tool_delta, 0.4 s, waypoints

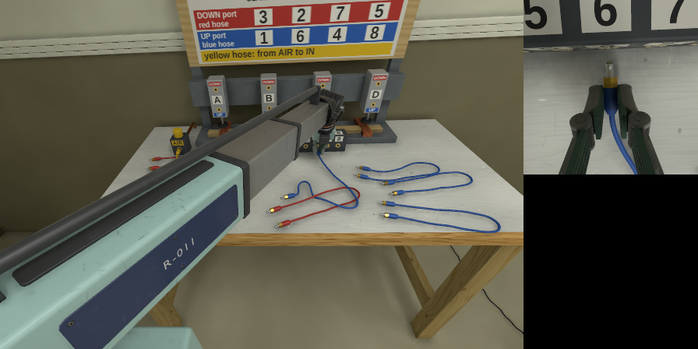R 191 520 787, 1 95 33, 100 0 -3, 13. Base. Camera 563, -3 62 78, 100 5 0

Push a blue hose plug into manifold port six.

R520500507500500499487 B500500500
